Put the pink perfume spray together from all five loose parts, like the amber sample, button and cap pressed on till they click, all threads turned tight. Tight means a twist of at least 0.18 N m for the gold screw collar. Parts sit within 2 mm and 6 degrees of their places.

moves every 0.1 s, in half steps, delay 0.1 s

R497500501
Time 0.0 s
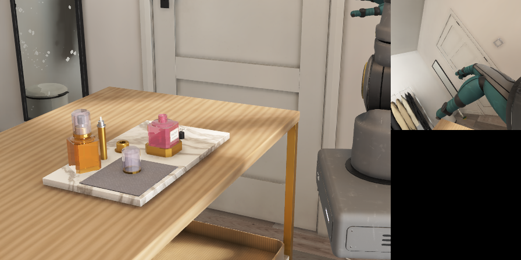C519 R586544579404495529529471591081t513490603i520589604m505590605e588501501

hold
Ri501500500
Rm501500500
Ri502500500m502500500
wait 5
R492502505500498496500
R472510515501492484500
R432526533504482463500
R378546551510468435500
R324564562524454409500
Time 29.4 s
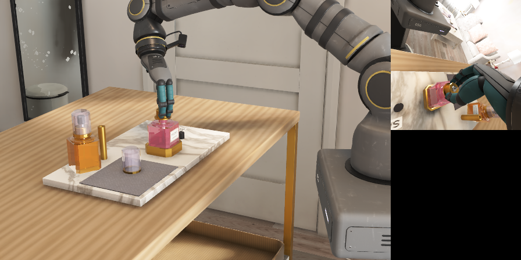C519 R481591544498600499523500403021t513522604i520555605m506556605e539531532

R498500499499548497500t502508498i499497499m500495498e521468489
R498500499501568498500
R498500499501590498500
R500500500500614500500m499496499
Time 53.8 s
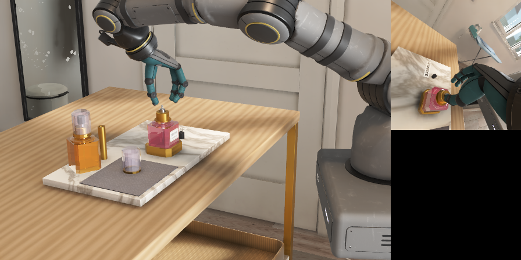C519 R482584547500600500586500551029t513519604i520560605m506560605e528533490

R538576583500522500500
R526588556500520500500
R518582532500516500500
R509558515500510500500
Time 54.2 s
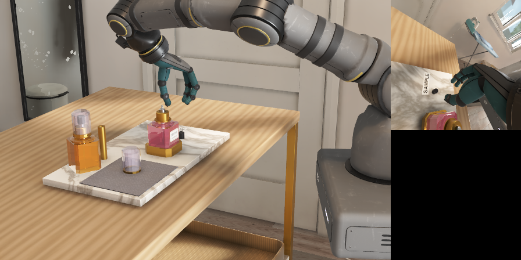C519 R488592561500600500591500541028t513519604i520560605m506560605e525536498

R504532505500506500500
hold
hold
hold
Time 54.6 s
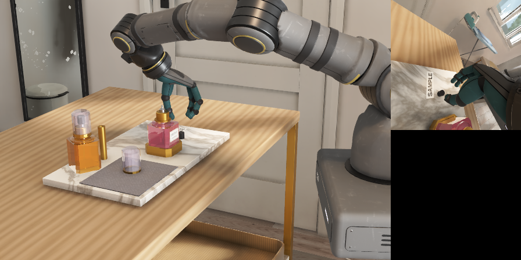C519 R489599562500600500593500536028t513519604i520560605m506560605e524540499

R499518502
R499536502
R501550503
R501552503
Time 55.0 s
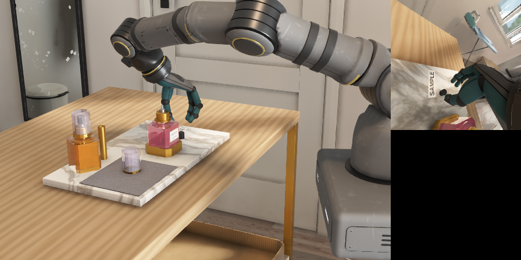C519 R489603562500600500593500536028t513519604i520560605m506560605e523540500

R501542503
R500532500
R500518500
hold
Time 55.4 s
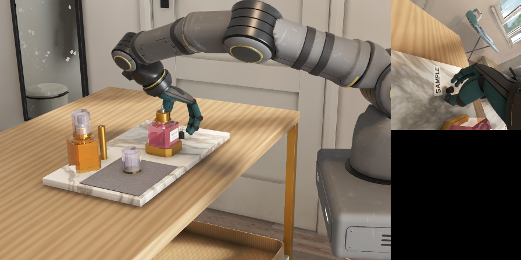C519 R489609563500600500593500536028t513519604i520560605m506560605e522543500

hold
Rt500502500i500497500m500498500
R500500500t500504500i500495500m500495500
Rt500504500i500495500
Rt500504500i500495500m500495500
